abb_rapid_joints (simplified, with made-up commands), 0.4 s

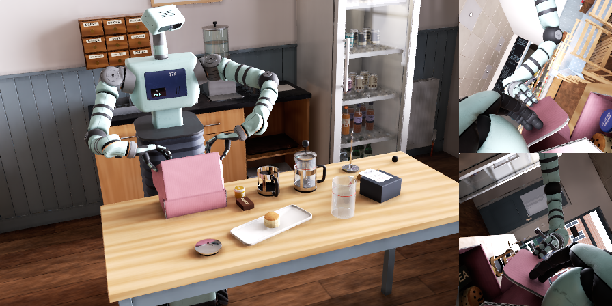R joints 40 26 -11 75 127 -100 -56, 515 -106 204, 19 53 -83, -25 84 48, 50, tips 10 10 105, 17 69 107, 4 76 105. L joints 69 56 -82 80 -27 54 48, 510 109 205, 21 -53 -82, 22 85 -48, 42, tips 11 -14 104, 17 -64 105, 4 -74 105. Torso joints 342. Base. Camera 2155 -265 897, -90 23 -38, 27 96 -6
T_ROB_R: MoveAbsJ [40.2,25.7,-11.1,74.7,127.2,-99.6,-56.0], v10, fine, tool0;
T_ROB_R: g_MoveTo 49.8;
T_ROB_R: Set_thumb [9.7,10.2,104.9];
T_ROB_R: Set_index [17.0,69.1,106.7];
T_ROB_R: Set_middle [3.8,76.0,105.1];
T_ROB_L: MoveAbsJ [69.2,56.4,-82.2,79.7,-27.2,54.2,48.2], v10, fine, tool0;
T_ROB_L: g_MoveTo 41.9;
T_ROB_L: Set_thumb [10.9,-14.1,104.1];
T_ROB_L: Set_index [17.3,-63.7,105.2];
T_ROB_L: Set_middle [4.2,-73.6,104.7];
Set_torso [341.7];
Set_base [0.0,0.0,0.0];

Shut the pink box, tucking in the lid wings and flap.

T_ROB_R: MoveAbsJ [37.3,23.7,-9.0,74.4,130.4,-100.1,-61.4], v40, fine, tool0;
T_ROB_R: g_MoveTo 47.3;
T_ROB_R: Set_thumb [12.5,12.2,104.8];
T_ROB_R: Set_index [18.0,70.7,105.4];
T_ROB_R: Set_middle [3.5,72.1,105.1];
T_ROB_L: MoveAbsJ [63.9,55.5,-78.1,79.5,-25.4,56.5,40.5], v60, fine, tool0;
T_ROB_L: g_MoveTo 24.6;
T_ROB_L: Set_thumb [13.1,-19.0,104.0];
T_ROB_L: Set_index [17.3,-65.0,104.9];
T_ROB_L: Set_middle [3.1,-66.9,104.8];
Set_base [-0.1,0.0,0.0];
